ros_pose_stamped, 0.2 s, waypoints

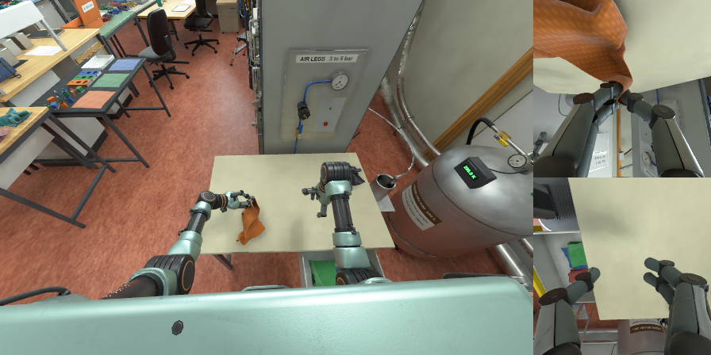R 452 -232 975, 1 0 -100, 100 0 1, 62, tips 0 -40 145, 12 39 146, -12 38 146. L 556 55 872, 36 -71 -61, 91 41 6, 0, tips 0 4 145, 12 -2 147, -12 0 146. Base. Head -3 55. Camera 126 -4 1666, 57 -3 -82, -5 -100 0
right_pose: {position: {x: 0.4519, y: -0.2321, z: 0.9753}, orientation: {x: 0.709, y: 0.706, z: 0.002, w: 0.002}}
right_gripper: {position: 0.0615}
right_thumb: {thumb_x: 0.0000, thumb_y: -0.0400, thumb_z: 0.1454}
right_index: {index_x: 0.0115, index_y: 0.0387, index_z: 0.1464}
right_middle: {middle_x: -0.0115, middle_y: 0.0385, middle_z: 0.1465}
left_pose: {position: {x: 0.5562, y: 0.0547, z: 0.8716}, orientation: {x: 0.495, y: 0.747, z: -0.219, w: 0.386}}
left_gripper: {position: 0.0000}
left_thumb: {thumb_x: 0.0000, thumb_y: 0.0042, thumb_z: 0.1449}
left_index: {index_x: 0.0115, index_y: -0.0021, index_z: 0.1467}
left_middle: {middle_x: -0.0115, middle_y: -0.0004, middle_z: 0.1465}
base: {forward: 0.0000, left: 0.0000, turn_left: 0.000}
head: {pan: -0.051, tilt: 0.960}

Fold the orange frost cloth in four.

right_gripper: {position: 0.0619}
right_thumb: {thumb_x: 0.0000, thumb_y: -0.0406, thumb_z: 0.1454}
right_index: {index_x: 0.0115, index_y: 0.0390, index_z: 0.1464}
right_middle: {middle_x: -0.0115, middle_y: 0.0388, middle_z: 0.1465}
left_pose: {position: {x: 0.5801, y: 0.0660, z: 0.8583}, orientation: {x: 0.435, y: 0.783, z: -0.217, w: 0.388}}
left_thumb: {thumb_x: 0.0000, thumb_y: -0.0187, thumb_z: 0.1310}
left_index: {index_x: 0.0115, index_y: 0.0182, index_z: 0.1359}
left_middle: {middle_x: -0.0115, middle_y: 0.0186, middle_z: 0.1357}
base: {forward: 0.0000, left: 0.0000, turn_left: -0.001}
head: {pan: -0.053, tilt: 0.961}
